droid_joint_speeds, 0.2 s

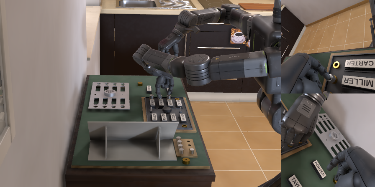R joints 86 83 -82 126 78 -57 21, 405 -297 144, 1 0 -100, 90 43 1, 35, tips 15 12 125, 15 81 126, 6 44 74, -10 40 66, -21 39 59. L joints 81 -8 -84 48 115 -86 -90, 429 -135 55, -2 -2 -100, 79 61 -3, 24, tips 15 -19 124, 15 -74 124, 7 -43 74, -10 -40 66, -22 -39 59. Torso joints 282. Base. Camera 607 1761 804, -4 -93 -37, -100 3 3

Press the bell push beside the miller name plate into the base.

[0.00, 0.00, 0.00, 0.01, 0.00, 0.00, 0.01, 0.64, 0.000, 0.000, 0.000, 0.000, 0.000, 0.000, 0.000, 0.000, 0.000, 0.000, 0.000, 0.000, 0.000, 0.000, 0.000, 0.14, 0.06, -0.09, 0.15, 0.17, 0.03, 0.10, 0.75, 0.000, 0.000, 0.000, 0.000, 0.000, 0.000, 0.000, 0.000, 0.000, 0.000, 0.000, 0.000, 0.000, 0.000, 0.000, 0.001, 0.000, 0.000, 0.00]
